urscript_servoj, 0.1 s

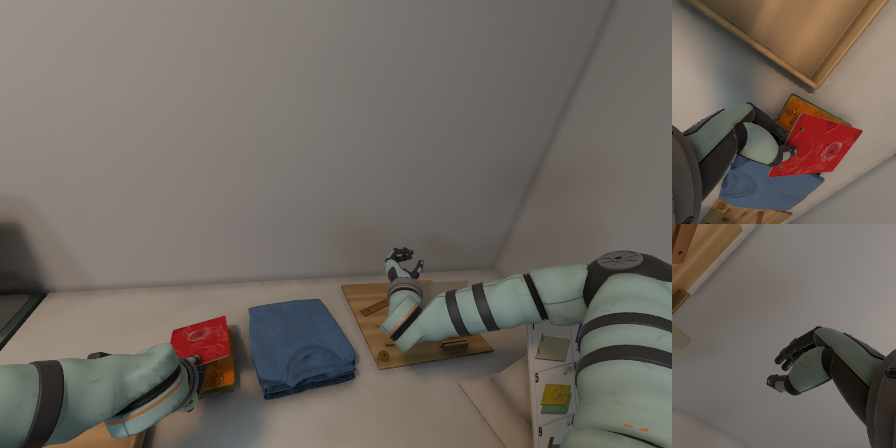R joints 89 103 -110 117 18 -104 73, 490 -602 214, 9 -99 10, 99 10 8, 17, tips 13 24 105, 17 54 106, 3 54 105. L joints 114 18 -106 84 -127 43 70, 576 -153 82, 79 -55 -28, 30 -5 95, 0, tips 13 -33 104, 17 -43 105, 4 -42 105. Torso joints 162. Base. Head -40 15. Camera 194 -63 547, 66 -62 -43, -63 -77 15
servoj([1.5498, 1.7973, -1.9146, 2.0450, 0.3143, -1.8122, 1.2740]) # right
rq_move(200) # right
set_thumb([0.013, 0.024, 0.105]) # right
set_index([0.017, 0.054, 0.106]) # right
set_middle([0.003, 0.054, 0.105]) # right
servoj([1.9904, 0.3150, -1.8431, 1.4624, -2.2189, 0.7445, 1.2262]) # left
rq_move(255) # left
set_thumb([0.013, -0.033, 0.104]) # left
set_index([0.017, -0.043, 0.105]) # left
set_middle([0.004, -0.042, 0.105]) # left
set_torso([0.162])
set_base([0.000, 0.000, 0.0000])
set_head([-0.6990, 0.2619])

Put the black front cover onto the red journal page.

servoj([1.5882, 1.8212, -1.8650, 1.9581, 0.5044, -1.6573, 1.2588]) # right
rq_move(199) # right
servoj([1.9674, 0.2357, -1.8896, 1.4117, -2.3763, 0.7829, 1.3275]) # left
set_thumb([0.013, -0.045, 0.099]) # left
set_index([0.017, -0.035, 0.101]) # left
set_middle([0.004, -0.038, 0.103]) # left
set_base([0.000, 0.000, -0.0002])
set_head([-0.6973, 0.2623])
